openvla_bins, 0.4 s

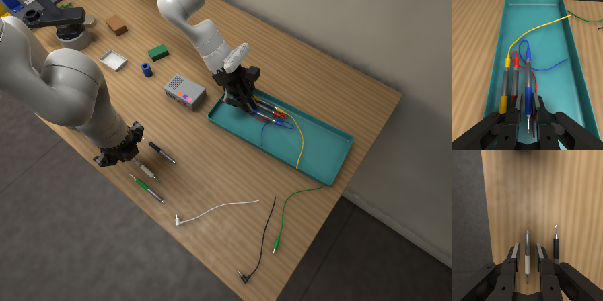R -254 4 645, -11 29 95, 65 -70 29, 26. L 66 -139 733, 53 62 58, -54 78 -33, 17. Camera 654, -2 -40 -92

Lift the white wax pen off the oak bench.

129 139 153 128 128 128 77 122 111 98 128 128 128 51
